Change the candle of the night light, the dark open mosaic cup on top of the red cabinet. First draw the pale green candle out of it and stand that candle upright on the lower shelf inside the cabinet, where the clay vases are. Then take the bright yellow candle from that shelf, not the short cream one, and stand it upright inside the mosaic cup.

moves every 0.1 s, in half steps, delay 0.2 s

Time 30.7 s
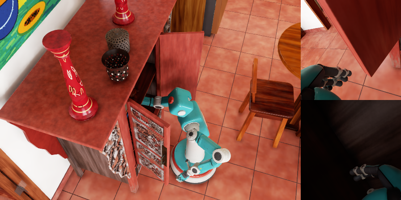C554 R426975581490599503405489531064t510492581i516570582m504570582r493526544l486525539e500946569 L533971439487592537583489555063t510508581i514431582m503430583r492430580l481431568e588898437

R512504443497516492500
R512504449497514492500
R509502463496510494500
R506500476498506496500
R505500488
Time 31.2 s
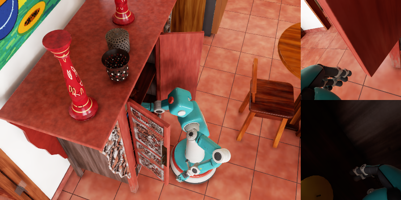C554 R429977567497600501409497542064t510492581i516570582m504570582r493526544l486525539e500948561 L533971439487592537583489555063t510508581i514431582m503430583r492430580l481431568e588898437

hold
hold
hold
R500514502
R498530502
R498536502
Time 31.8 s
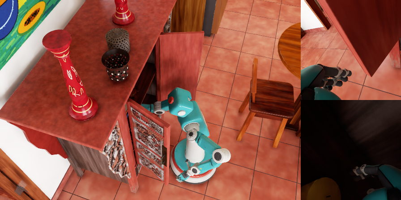C554 R429977566498600501410498543064t510492581i516570582m504570582r493526544l486525539e500948560 L533971439487592537583489555063t510508581i514431582m503430583r492430580l481431568e588898437

R500536502
R502534500
R504528500
R504520502
R502514502
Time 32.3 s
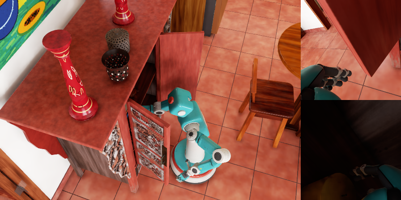C554 R429987566498600501410498543064t510492581i516570582m504570582r493526544l486525539e500948559 L533971439487592537583489555063t510508581i514431582m503430583r492430580l481431568e588898437

R502506500
hold
hold
Rt500507501i500494501m500494500
Rt500508501i500491501
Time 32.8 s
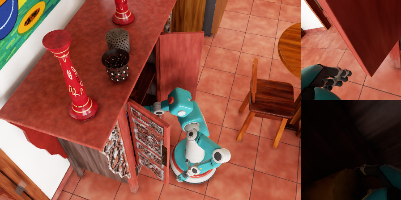C554 R429990566498600501410498543064t510492581i516570582m504570582r493526544l486525539e499948559 L533971439487592537583489555063t510508581i514431582m503430583r492430580l481431568e588898437

Rt500507501m500494501
Ri500494500m500494500
Rt500499500i500499500m500495500
Rm500498500
Rt500520500i499491501m500494500r500500499
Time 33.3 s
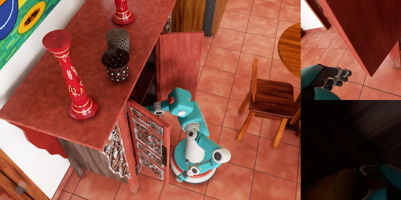C554 R429990566498600501410498543055t510497582i516562582m504561583r493526544l486525539e499948559 L533971439487592537583489555063t510508581i514431582m503430583r492430580l481431568e588898437

Rt502538494i499481499m500485498r500500498l500500499
Rt504547486i498475497m500478495l501500498
Ri498474496m500477494r500500498
Rt504544485i497473496m500477494r500500498l501500498
hold
Rr500500498l500500498
R502496500
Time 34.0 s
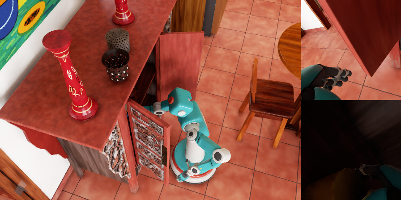C554 R429990566498600501410498543049t510502582i516561583m504561583r494526540l487525536e499948559 L533971439487592537583489555063t510508581i514431582m503430583r492430580l481431568e588898437

R502480500
R504462502r500500498l500501499
R511452509498496502500
R519448517496492504500
R534458528496490504500
R550472536496490504500
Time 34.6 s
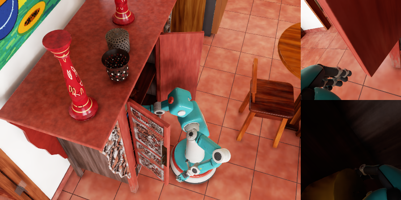C554 R430982567497600500409497541049t510502582i516561583m504561583r494526538l486526534e502950561 L533971439487592537583489555063t510508581i514431582m503430583r492430580l481431568e588898437

R559478538498490504500
R564480535502490502500
R568478529504488502500
R571474521504486504500
R574472509504486504500
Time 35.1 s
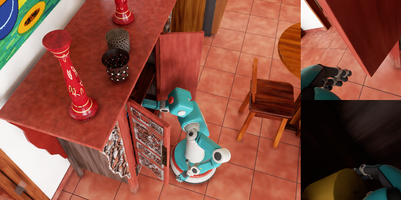C554 R444975576494600499406495533049t510502582i516561583m504561583r494526538l486526534e516957571 L533971439487592537583489555063t510508581i514431582m503430583r492430580l481431568e588898437

R576472501502484504500
R583472490500482502500
R586476480498480500500
R584486470492476493500
R579498461489472485500
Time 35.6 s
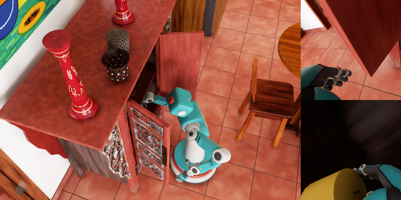C554 R464968576491600499402492518049t510502582i516561583m504561583r494526538l486526534e533960577 L533971439487592537583489555063t510508581i514431582m503430583r492430580l481431568e588898437

R567510459487470481500
R557520460487470479500
R551530458490472477500
R549540455494472477500
R552556452502474478500
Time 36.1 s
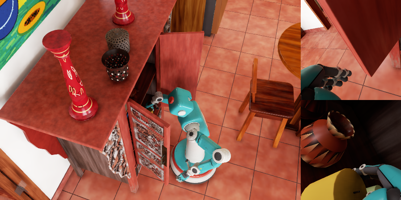C554 R483971566508599490401507492049t510502582i516561583m504561583r494526538l486526534e544960577 L533971439487592537583489555063t510508581i514431582m503430583r492430580l481431568e588898437

R554568450507476480500t505544485r500501500l500501499
R556570450513478487500
R556566452518480495500
R551556458520482503500
R547546465520484507500
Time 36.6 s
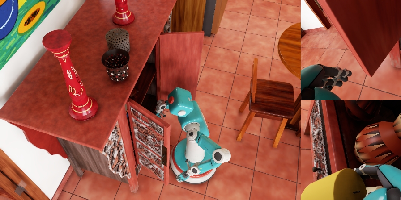C554 R498987553525597500407524471049t510502582i516561583m504561583r494527538l486527534e556960573 L533971439487592537583489555063t510508581i514431582m503430583r492430580l481431568e588898437

R542534473517486511500
R533522480513488513500
R519510489507492509500
hold
hold
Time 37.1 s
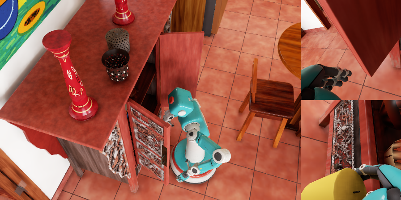C554 R508997545516597518410522462049t511502582i516561583m504561583r494527538l486527534e566957569 L533971439487592537583489555063t510508581i514431582m503430583r492430580l481431568e588898437

hold
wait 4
R500498502 L502496502
R500492502e498496498 L502492502e500496498
R500484502e498488498 L500484500e500490498
R500478500e498482500 L500478500e500482496
